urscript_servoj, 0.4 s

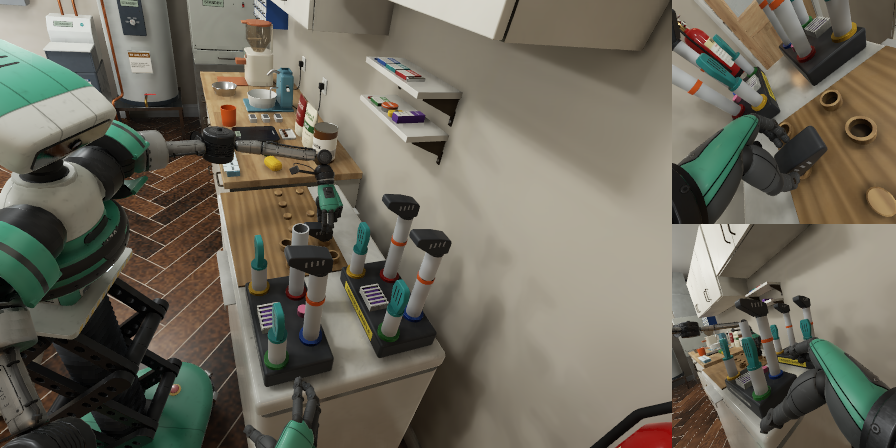R joints 47 42 -19 50 128 -95 -38, 516 -286 178, -35 82 -45, 71 55 45, 96, tips 15 -12 123, 21 106 124, 4 106 125, -13 107 122, -28 104 102. L joints 82 50 -81 44 121 -77 -82, 580 388 91, 0 0 -100, -35 94 0, 47, tips 15 -16 124, 23 -78 126, 6 -77 126, -10 -40 66, -22 -39 60. Torso joints 295. Base. Camera 551 -627 857, 6 80 -60, 99 2 12
servoj([0.8228, 0.7262, -0.3294, 0.8802, 2.2341, -1.6645, -0.6608]) # right
rq_move(0) # right
set_thumb([0.015, -0.012, 0.123]) # right
set_index([0.021, 0.106, 0.124]) # right
set_middle([0.004, 0.106, 0.125]) # right
set_ring([-0.013, 0.107, 0.122]) # right
set_little([-0.028, 0.104, 0.102]) # right
servoj([1.4238, 0.8752, -1.4095, 0.7730, 2.1204, -1.3377, -1.4339]) # left
rq_move(130) # left
set_thumb([0.015, -0.016, 0.124]) # left
set_index([0.023, -0.078, 0.126]) # left
set_middle([0.006, -0.077, 0.126]) # left
set_ring([-0.010, -0.040, 0.066]) # left
set_little([-0.022, -0.039, 0.060]) # left
set_torso([0.295])
set_base([0.000, 0.000, 0.0000])

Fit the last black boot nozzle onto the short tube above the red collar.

servoj([1.3862, 0.8461, -1.3981, 0.7239, 2.1228, -1.3222, -1.4737]) # left
rq_move(193) # left
set_thumb([0.016, -0.035, 0.121]) # left
set_index([0.022, -0.065, 0.124]) # left
set_middle([0.006, -0.065, 0.123]) # left
set_little([-0.021, -0.040, 0.059]) # left
set_base([0.000, 0.000, -0.0002])
